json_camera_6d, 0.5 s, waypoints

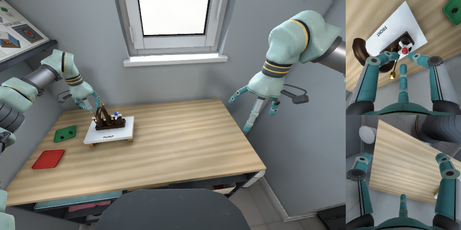R 277 -8 452, 0 73 69, -100 1 -1, 142, tips 0 -82 147, 71 41 147, -71 41 147. L -413 -32 647, 4 72 69, -100 5 0, 26, tips 0 21 146, 18 -10 147, -18 -10 147. Base. Camera 627, 0 -72 -69
{"right": {"position": [0.277, -0.008, 0.452], "rotation": [0.011, 0.688, -0.726, -1.000, 0.007, -0.009], "gripper": 0.142, "thumb": [0.000, -0.082, 0.147], "index": [0.071, 0.041, 0.147], "middle": [-0.071, 0.041, 0.147]}, "left": {"position": [-0.413, -0.032, 0.647], "rotation": [0.032, 0.689, -0.724, -0.999, 0.049, 0.002], "gripper": 0.026, "thumb": [0.000, 0.021, 0.146], "index": [0.018, -0.010, 0.147], "middle": [-0.018, -0.010, 0.147]}, "base": [0.000, 0.000, 0.000]}

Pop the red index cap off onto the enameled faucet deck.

{"right": {"position": [0.278, -0.008, 0.451], "rotation": [0.011, 0.688, -0.726, -1.000, 0.006, -0.010], "gripper": 0.142, "thumb": [0.000, -0.082, 0.147], "index": [0.071, 0.041, 0.147], "middle": [-0.071, 0.041, 0.147]}, "left": {"position": [-0.415, -0.007, 0.673], "rotation": [0.032, 0.690, -0.723, -0.999, 0.049, 0.002], "gripper": 0.026, "thumb": [0.000, 0.021, 0.146], "index": [0.018, -0.011, 0.146], "middle": [-0.018, -0.011, 0.146]}, "base": [0.000, 0.000, 0.000]}
